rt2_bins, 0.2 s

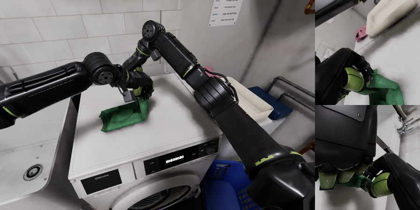R 621 -94 979, 13 -12 -98, 8 99 -11, 3, tips 15 41 122, 21 58 125, 4 59 124, -12 55 122, -28 57 109. L 521 -107 977, 25 -9 -96, -32 93 -17, 0, tips 16 -44 121, 21 -58 124, 4 -58 124, -12 -56 122, -27 -58 109. Base. Head -18 42. Camera 104 -26 1316, 71 -23 -67, -31 -95 0

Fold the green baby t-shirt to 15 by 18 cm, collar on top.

0 126 142 127 121 127 129 255 128 128 128 128 128 128 128 128 128 128 128 128 128 128 128 127 141 127 122 126 128 254 128 128 128 128 128 128 128 128 128 128 128 128 128 128 128 128 128 128 128 128
